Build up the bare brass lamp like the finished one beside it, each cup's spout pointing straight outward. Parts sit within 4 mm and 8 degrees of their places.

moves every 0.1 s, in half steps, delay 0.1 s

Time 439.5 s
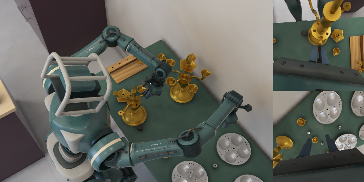C559 R602855425500600500522500402046e549794371 L510866466463592490473500596007e469804513

L500506500
hold
hold
L500506500
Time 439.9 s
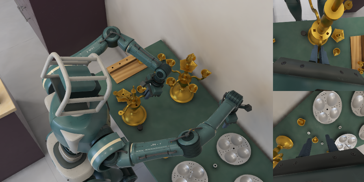C559 R602856425500600500522500402046e549794371 L510867466463592490473499596007e469804513

L500514500
L500516500
L500512500
L500510500
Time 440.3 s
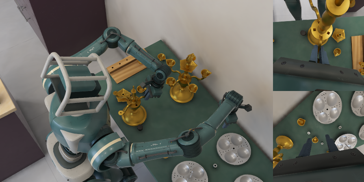C559 R602856425500600500522500402046e549794371 L510869466463592490474499596007e470805513

L500508500500500500513
hold
L500502500
hold
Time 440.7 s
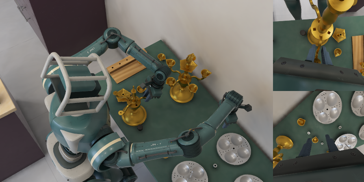C559 R602855425500600500522500402046e549794371 L510871466463592490473499596020e470806513

hold
hold
L500476500
L500454504500502500500
L496440518500508500500e487466507
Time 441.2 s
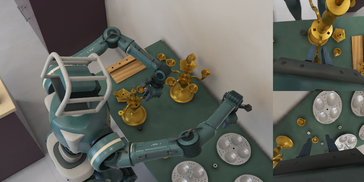C559 R602856425500600500522500402046e549794371 L510868466463592490474500596020e470806513

L489444541500518500510e479464514
L483478580500534500500e468484529
L477516612500548502500e461506539
L479538628500552502500e459516542
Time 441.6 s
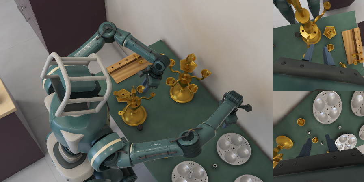C559 R602856425500600500522500402046e549794371 L506861482462592499497500600030e463801519

L483544628502552502500e461518537
L486546626502552500500e461522535
L489550627502550500500e462520531
L489550627502550502500e464518527
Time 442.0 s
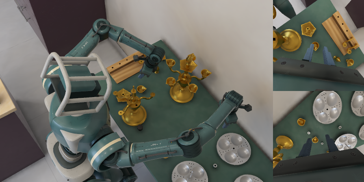C559 R602855425500600500522500402046e549794371 L503869506463592512530500595030e456804525

L490550625502550502500e464520525
L492548621500550500500e466518523
L492548619500548500500e464516521
L493544605502544500500e471516516
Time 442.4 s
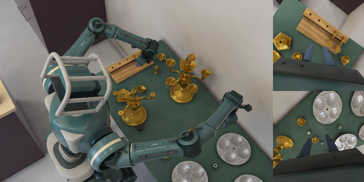C559 R602855425500600500522500402046e549794371 L500881536470592525565500576030e447809531

L495538587502540500500e477512512
L497534564502534500500e481514510
L498528546502526500500e485512507
L498516522500516500500
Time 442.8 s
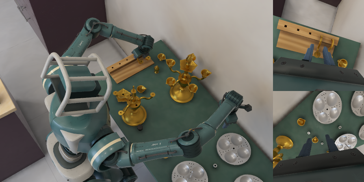C559 R602855425500600500522500402046e549794371 L499888550476592532581500559030e443811533

L501506508
hold
hold
hold
hold
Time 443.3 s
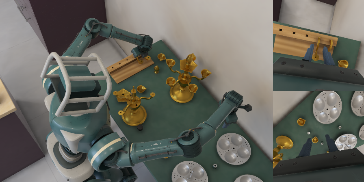C559 R602856425500600500522500402046e549794371 L499890552478592534583500555030e442812534

L500498498
hold
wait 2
L498518500
L498536502502498500490
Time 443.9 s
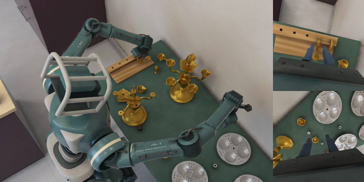C559 R602855425500600500522500402046e549794371 L499890551478592534583500555030e442812534

L500548502
L500548500
L500540498
L500528500
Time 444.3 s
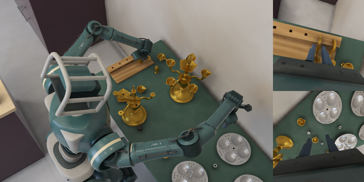C559 R602856425500600500522500402046e549794371 L499900552477591534583500556020e445818533

L500514500
hold
hold
L500500500500500498480
